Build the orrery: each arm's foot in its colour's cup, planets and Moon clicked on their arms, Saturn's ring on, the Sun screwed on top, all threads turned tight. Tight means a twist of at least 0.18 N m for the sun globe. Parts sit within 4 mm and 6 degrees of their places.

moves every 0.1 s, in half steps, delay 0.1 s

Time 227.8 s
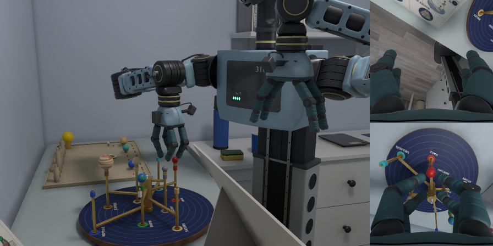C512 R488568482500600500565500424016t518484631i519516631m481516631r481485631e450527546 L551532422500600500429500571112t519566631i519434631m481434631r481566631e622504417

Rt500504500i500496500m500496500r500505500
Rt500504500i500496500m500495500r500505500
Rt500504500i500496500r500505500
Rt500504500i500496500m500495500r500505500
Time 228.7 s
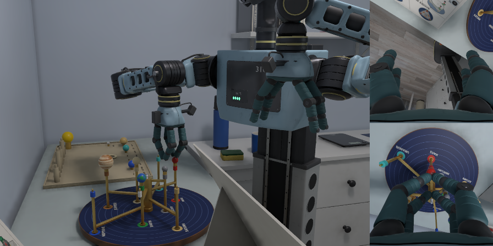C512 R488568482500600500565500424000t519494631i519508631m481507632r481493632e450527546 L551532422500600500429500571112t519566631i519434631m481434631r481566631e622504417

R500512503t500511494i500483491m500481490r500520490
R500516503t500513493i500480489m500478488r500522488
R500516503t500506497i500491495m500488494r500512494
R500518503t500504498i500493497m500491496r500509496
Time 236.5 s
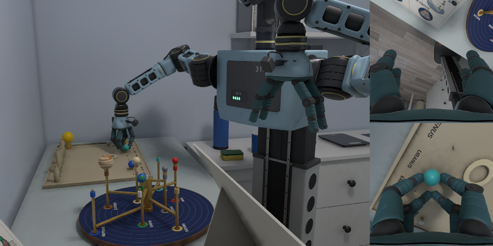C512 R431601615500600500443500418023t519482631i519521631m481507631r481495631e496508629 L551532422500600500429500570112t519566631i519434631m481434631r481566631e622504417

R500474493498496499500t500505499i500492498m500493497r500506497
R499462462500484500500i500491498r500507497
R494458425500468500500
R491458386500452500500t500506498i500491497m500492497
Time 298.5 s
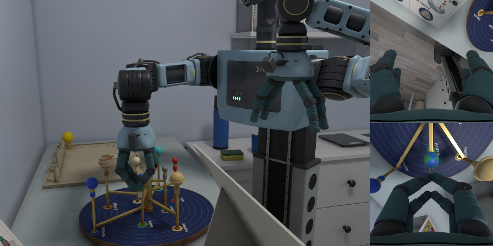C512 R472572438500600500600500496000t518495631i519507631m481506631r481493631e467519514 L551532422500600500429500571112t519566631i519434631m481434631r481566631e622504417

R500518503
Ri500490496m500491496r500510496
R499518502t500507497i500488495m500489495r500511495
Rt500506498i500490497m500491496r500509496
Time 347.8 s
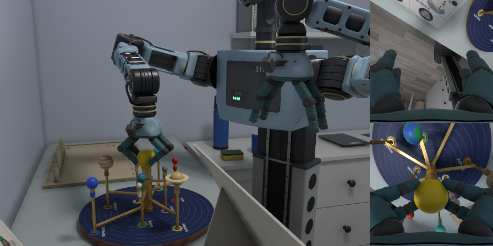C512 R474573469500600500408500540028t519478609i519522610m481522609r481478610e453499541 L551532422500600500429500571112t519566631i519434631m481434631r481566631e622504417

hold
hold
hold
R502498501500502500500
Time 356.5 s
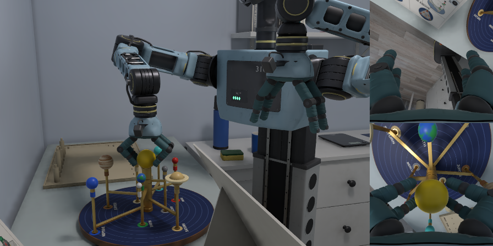C512 R474573469500600500400500498042t519471613i519529613m481529613r481472613e453500541 L551533422500600500429500570112t519566631i519434631m481434631r481566631e622504417

R500500503500346500500t500501499
R500500503500344500500
R500500503500344500500e497512500
R500498503500346500500
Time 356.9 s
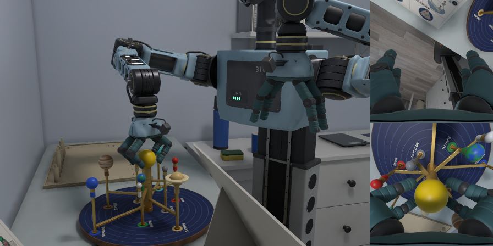C512 R474573469500600500436500423041t519472613i519529613m481529613r481471613e452503541 L551532422500600500429500570112t519566631i519434631m481434631r481566631e622504417

R500498503500346500500
R500498503500346500500e498510499
R500500503500346500500
R502500501500346500500
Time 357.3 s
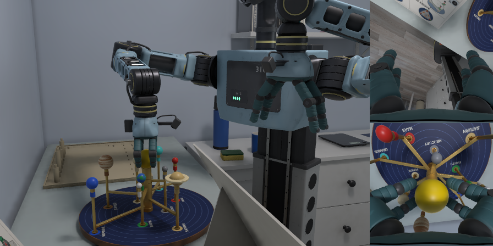C512 R474573470500600500518500402041t519472612i519529613m481529613r481471613e451505542 L551532422500600500429500571112t519566631i519434631m481434631r481566631e622504417

R502500501500346500500e500508497
R500500503500346500500
R500498503500346500500
R500498503500346500500e500508497
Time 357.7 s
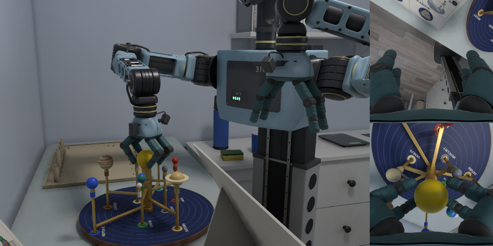C512 R474573469500600500586500450041t519472612i519529613m481529613r481471613e451506542 L551532422500600500429500571112t519566631i519434631m481434631r481566631e622504417

R500498503500344500500
R500500503500344500500
R500500503500346500500e500508497
R500500503500346500500
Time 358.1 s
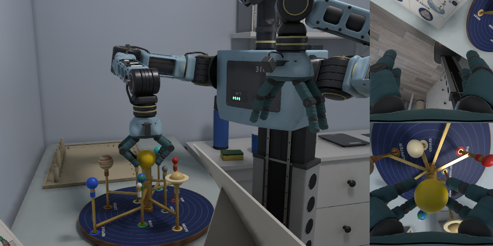C512 R474573469500600500594500534041t519472612i519529613m481529613r481471613e451508542 L551532422500600500429500571112t519566631i519434631m481434631r481566631e622504417

R500500503499346502500
R500500503499346502500e499506502
R500498503500354500500
R502498501500394500500
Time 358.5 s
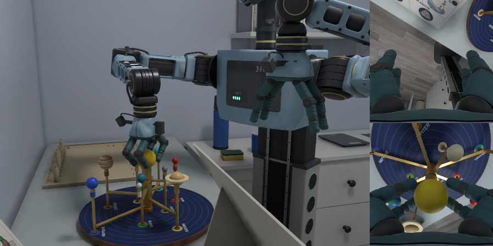C512 R474573470500600500536500593041t519472612i519529613m481529613r481471613e450509542 L551532422500600500429500571112t519566631i519434631m481434631r481566631e622504417

R502498501500440500500
hold
hold
hold
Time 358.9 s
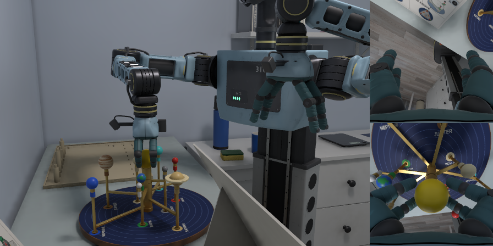C512 R474573469500600500490500599041t519472612i519529613m481529613r481471613e450509542 L551532422500600500429500570112t519566631i519434631m481434631r481566631e622504417

hold
R500500503500504500500t500509496i500491496m500491496r500508496
R500500503500506500500
R500500503500514500500t500509498m500492497r500508497
R500498503498526499500t500499499i500500498m500499498r500500499
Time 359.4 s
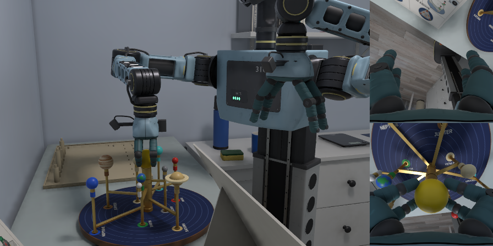C512 R474573469500600500491500600031t519477610i519524611m481524611r481476611e450510542 L551532422500600500429500571112t519566631i519434631m481434631r481566631e622504417

R500498503498564499500t500502497i500496496m500495496r500503497e501494498
R500498503500604500500t500504495i500491494m500491494r500507495
R500498503500634500500t500506496i500490495m500490494r500509495
R500496503500648500500e502490497
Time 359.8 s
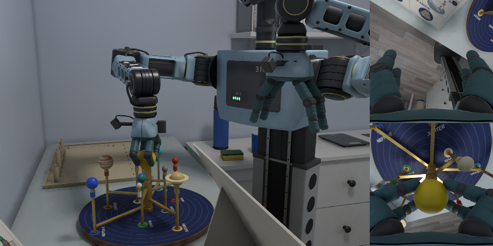C512 R474573469500600500520500598029t519477609i519523609m481523609r481478609e450509542 L551532422500600500429500571112t519566631i519434631m481434631r481566631e622504417

R500496503500652500500i500492496r500507496
R500496503500654500500m500492496
R500496503500654500500e502490497
R500496503500654500500
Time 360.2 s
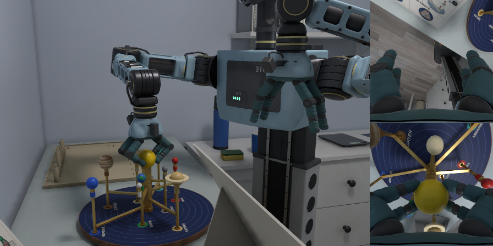C512 R474573469500600500586500551028t519478608i519522609m481522609r481479609e451508542 L551532422500600500429500570112t519566631i519434631m481434631r481566631e622504417

R500496503500652500500
R500496503500652500500e502492497
R500496503500654500500
R500496503500654500500e503486500
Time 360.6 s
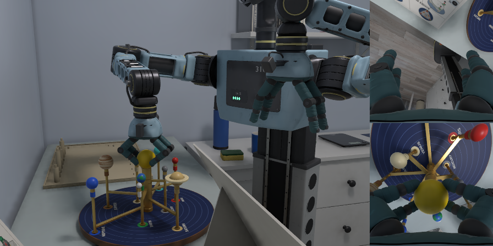C512 R474573469500600500595500468028t519478608i519522609m481522609r481479609e451507542 L551532422500600500429500571112t519566631i519434631m481434631r481566631e622504417

R500496503500654500500
R502496504500654500500
R502496504500654500500e503486500
R502496504500654500500
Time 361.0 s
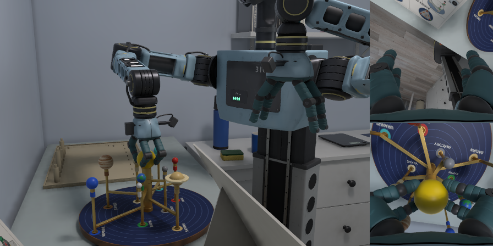C512 R474573469500600500538500407028t519478608i519522609m481522609r481479609e451505542 L551532422500600500429500571112t519566631i519434631m481434631r481566631e622504417

R502496504500652500500
R502496504500652500500e504486498
R502496504500652500500
R502496504500654500500
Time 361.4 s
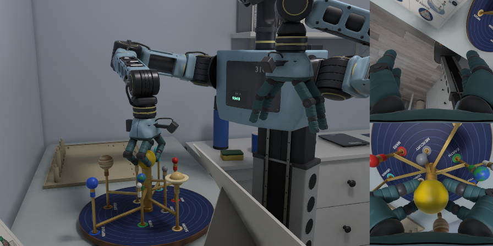C512 R474573469500600500455500411028t519478608i519522609m481522609r481479609e452503542 L551532422500600500429500571112t519566631i519434631m481434631r481566631e622504417

R502496504500654500500e504486498
R502496501500654500500
R502496501500654500500
R502496501500654500500e506484495
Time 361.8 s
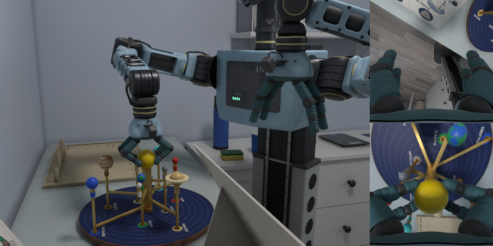C512 R474573469500600500403500476028t519478608i519522609m481522609r481479609e452501541 L551532422500600500429500571112t519566631i519434631m481434631r481566631e622504417

R502496501500654500500
R502496501502646501500
R502496501500606500500
hold
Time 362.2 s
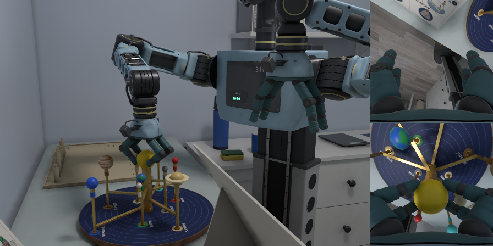C512 R474573470500600500418500558028t519478608i519522609m481522609r481479609e453499541 L551532422500600500429500570112t519566631i519434631m481434631r481566631e622504417

R500496503500524500500
hold
Rt500504498i500494498m500494497r500506497
Rt500503499i500496499m500496498r500504498
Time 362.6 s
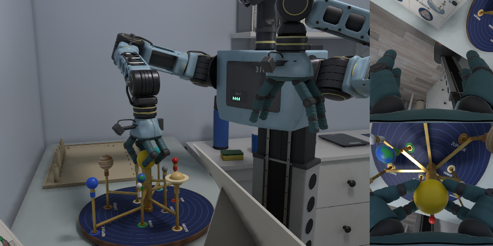C512 R474573470500600500436500577028t519478608i519522609m481522609r481479609e453498541 L551532422500600500429500570112t519566631i519434631m481434631r481566631e622504417

hold
R502496501500494500500t500502499i500498499m500498499r500502499
R502496501500488500500t500500499i500500499m500499500r500500499
R500496503500460500500t500498500i500502500m500502500r500498500e501498498
R500496503500418500500t500497501i500502500m500503500r500497500
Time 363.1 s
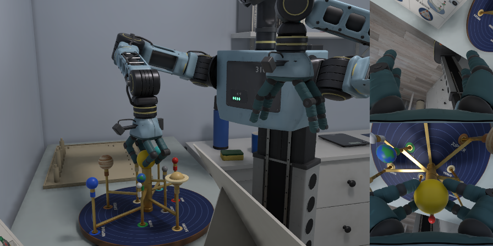C512 R474573469500600500434500575030t519477609i519524610m481523610r481478609e453498541 L551532422500600500429500571112t519566631i519434631m481434631r481566631e622504417

R500498503500378500500t500495504i500505503m500505503r500494503
R502500501500356500500t500495504m500505503r500494504e496516499
R500500503500348500500i500504503m500503502r500496503
R500500503500348500500t500499501i500501501m500501501e496512502
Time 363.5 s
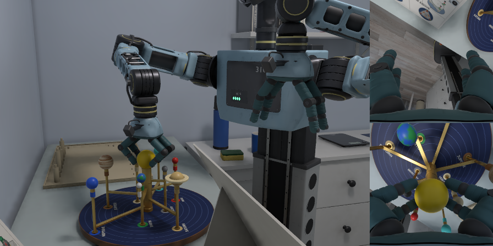C512 R474573469500600500404500529039t519472612i519527612m481527612r481473611e453500541 L551532422500600500429500571112t519566631i519434631m481434631r481566631e622504417

R500498503498346499500
R500498503498346499500
R500500503500346500500e496514502
R500500503500346500500
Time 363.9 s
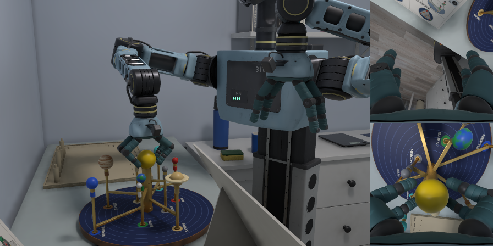C512 R474573469500600500415500447041t519471613i519529613m481528613r481472613e452502542 L551532422500600500429500571112t519566631i519434631m481434631r481566631e622504417

R500500503500346500500e500506497
R500498503500346500500
R500498503500346500500
R500498503500346500500
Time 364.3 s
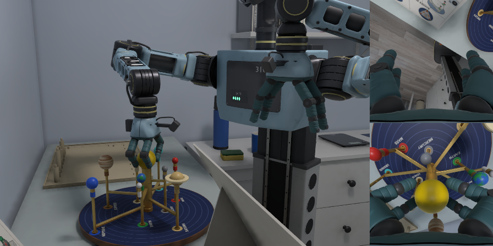C512 R474573470500600500486500401041t519471613i519529613m481528613r481472613e451504542 L551532422500600500429500571112t519566631i519434631m481434631r481566631e622504417

R500500503500346500500e498510499
R502500501500346500500
R502500501500346500500
R502498501500346500500e500508497
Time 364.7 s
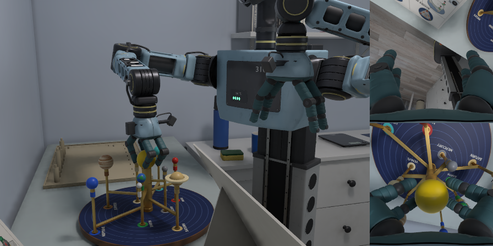C512 R474573470500600500566500425041t519471613i519529613m481528613r481472613e451506542 L551532422500600500429500571112t519566631i519434631m481434631r481566631e622504417

R499498502500346500500
R500500503500346500500
R500500503500344500500e500510497
R500500503499344502500
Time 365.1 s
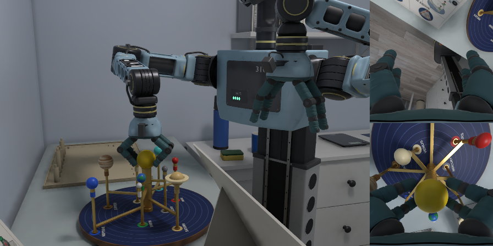C512 R474573469500600500600500501041t519471613i519529613m481528613r481472613e451507542 L551532422500600500429500571112t519566631i519434631m481434631r481566631e622504417

R500498503499346502500e499504502
R500498503500346500500
R500498503500346500500e499504502
R500500503500346500500
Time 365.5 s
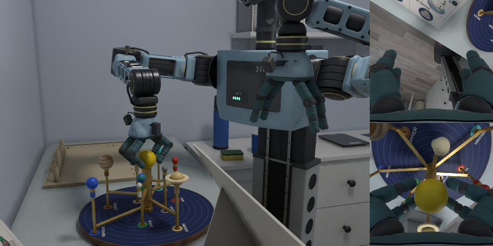C512 R474573469500600500564500577041t519471613i519529613m481528613r481472613e451509542 L551532422500600500429500571112t519566631i519434631m481434631r481566631e622504417

R500500503498372499500
R500500503500418500500
R500498503500460500500
hold
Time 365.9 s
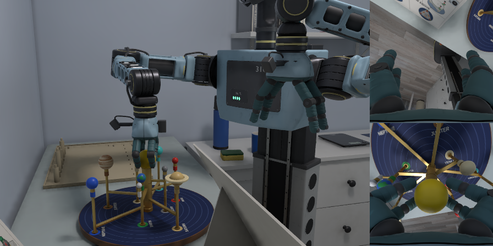C512 R474573469500600500492500600041t519471613i519529613m481528613r481472613e450510542 L551532422500600500429500571112t519566631i519434631m481434631r481566631e622504417

hold
hold
R500500503500504500500t500503497i500497497m500497497r500503497
R500500503500508500500t500509496i500491496m500491496r500509496
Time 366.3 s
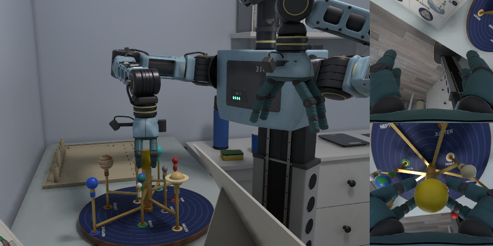C512 R474573469500600500489500599041t519471613i519529613m481528613r481472613e450510542 L551532422500600500429500571112t519566631i519434631m481434631r481566631e622504417

R500500503500514500500t500509497i500491497m500491497r500509497
R500500503500526500500t500500499i500499499m500499499r500501499e501494498
R500498503500560500500t500500499i500498499m500498499r500502499
R500498503500598500500t500503498i500494497m500494497r500505497
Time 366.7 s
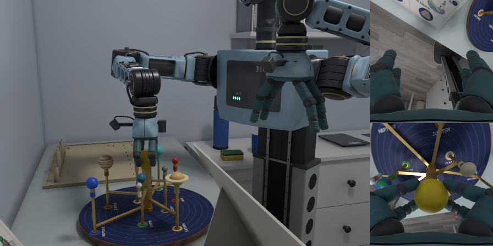C512 R474573469500600500499500600031t519476610i519524610m481524610r481477610e450510542 L551532422500600500429500570112t519566631i519434631m481434631r481566631e622504417

R500498503499624502500t500504498i500494497m500494497e502490497
R500498503499636502500t500504498i500494497m500494497r500506497
R500498503499640502500t500504497i500493496m500494496r500507496
R500498503498642499500t500505497i500492496m500493496e501496498
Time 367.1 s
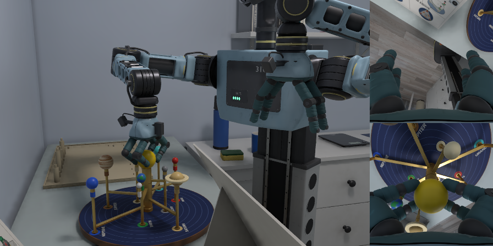C512 R474573469499600500561500579029t519477609i519522610m481522609r481478609e451508542 L551533422500600500429500570112t519566631i519434631m481434631r481566631e622504417

R500498503498642499500r500507496
R500498503500642500500i500493496m500494497e502490497
R500498503500642500500
R500498503500642500500
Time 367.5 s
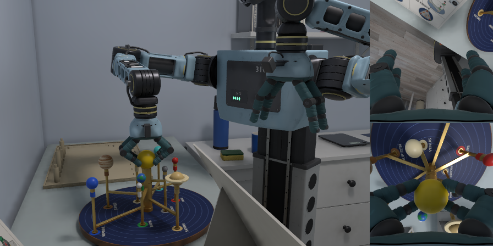C512 R474573469500600500599500512029t519477609i519522609m481521609r481478609e451508542 L551532422500600500429500571112t519566631i519434631m481434631r481566631e622504417

R500498503500642500500e502492497
R500498503500642500500
R500498503500640500500
R502498504500640500500e502490501
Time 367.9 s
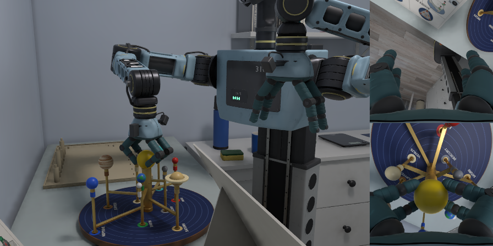C512 R474573469500600500578500437029t519477609i519522609m481521609r481478609e451506541 L551532422500600500429500571112t519566631i519434631m481434631r481566631e622504417

R502498504500642500500
R502498504500642500500
R502498504500642500500e503486500
R502498504499638502500
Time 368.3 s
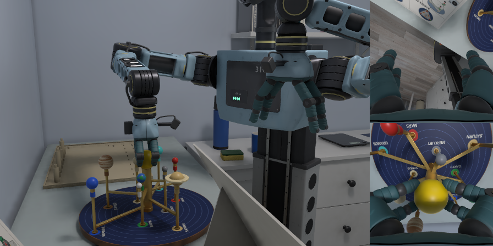C512 R474574469500600500510500401028t519477609i519522609m481521609r481478609e451505541 L551532422500600500429500570112t519566631i519434631m481434631r481566631e622504417

R502498504499620502500
R502496504500600500500
R503496502500586500500
R503498502500578500500
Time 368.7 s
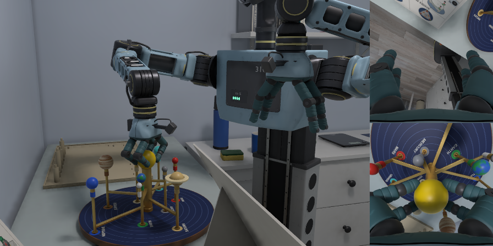C512 R474574469500600500447500415029t519477609i519522609m481521609r481478609e452503542 L551532422500600500429500571112t519566631i519434631m481434631r481566631e622504417

R503498502500576500500e504492495
R502496501500574500500
R502496501500574500500
R502496501500574500500
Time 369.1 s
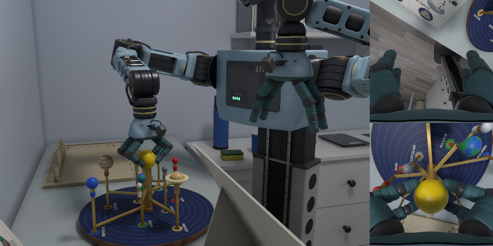C512 R474574470501600500416500445029t519477609i519522609m481521609r481478609e452502541 L551532422500600500429500571112t519566631i519434631m481434631r481566631e622504417

R502496501500574500500
R502496501500572500500e504492495
R502496501500560500500
R502496501500546500500
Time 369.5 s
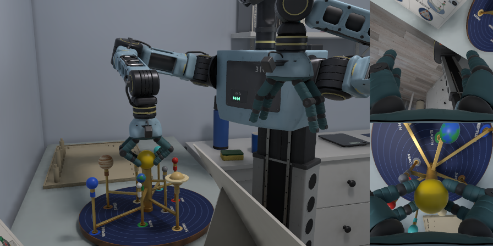C512 R474574470501600500402501482029t519477609i519522609m481521609r481479609e452502541 L551532422500600500429500570112t519566631i519434631m481434631r481566631e622504417

R502498501500484500500
hold
hold
R502498501500490500500
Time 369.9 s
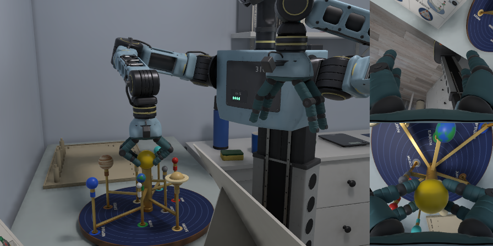C512 R474574470501600500402501482029t519478609i519522609m481521609r481479609e452502541 L551532422500600500429500571112t519566631i519434631m481434631r481566631e622504417

hold
R502498501500500500500
R502498501500508500500
R502498501500516500500
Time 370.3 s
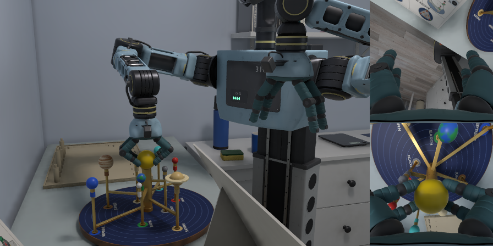C512 R474574470501600500402501481029t519478609i519522609m481521609r481479609e452502541 L551532422500600500429500571112t519566631i519434631m481434631r481566631e622504417

R502498501500520500500
R502498501500522500500
R502498501500524500500
R502498501500522500500
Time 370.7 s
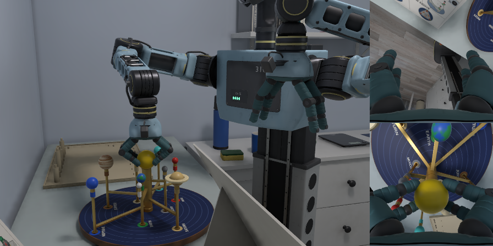C512 R474574470501600500400501491028t519477609i519522609m481521609r481479609e452502541 L551532422500600500429500570112t519566631i519434631m481434631r481566631e622504417

R502498501500516500500
hold
hold
hold
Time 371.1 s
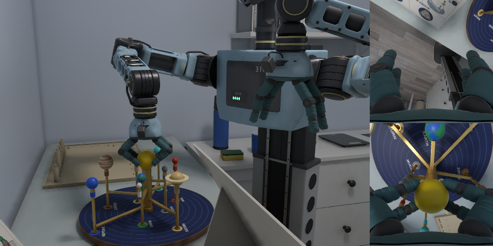C512 R474574470501600500400501499029t519477609i519522609m481521609r481479609e452502541 L551532422500600500429500571112t519566631i519434631m481434631r481566631e622504417

Rt500504498m500495498r500505497
Rt500502499i500497498m500498499r500502499
Rt500499500i500501500m500501500r500499500
Rt500498500i500502500m500502500r500497500
Rt500497502i500503502m500503501r500496501
Rt500489509i500512509m500513509r500487509
Rt500487512i500518512m500518512r500482512
R500500503t500489509i500514510r500483511
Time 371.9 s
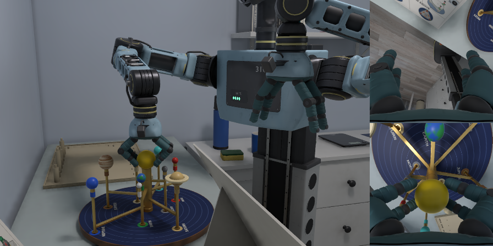C512 R474573469501600500400501500043t519470614i519529614m481529614r481471613e452502541 L551532422500600500429500570112t519566631i519434631m481434631r481566631e622504417

Ri500506504m500507505r500493505
Rt500499500m500501500r500499500
Rm500498499r500502499
R500486503
R500470503
